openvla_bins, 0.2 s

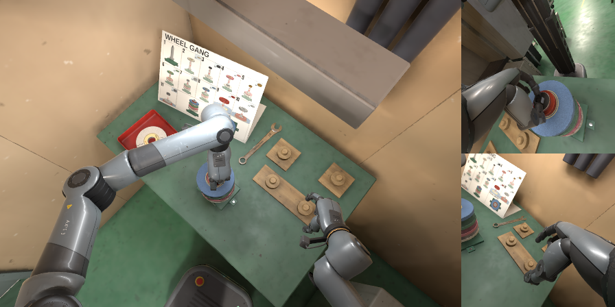R 228 175 834, -21 27 94, 28 -90 33, 48, tips 17 2 124, 27 90 125, 6 44 75, -13 40 67. L -44 73 922, 2 33 94, -10 -94 33, 7, tips 18 -29 108, 25 -61 109, 6 -45 63, -13 -42 57. Base. Camera 1076, -2 -34 -94

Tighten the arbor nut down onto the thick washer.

128 128 128 128 128 128 129 128 128 128 128 128 128 128 128 128 128 128 128 128 127 129 128 101 54 24 128 130 128 128 126 128 128 128 128 128 128 128 128 128 128
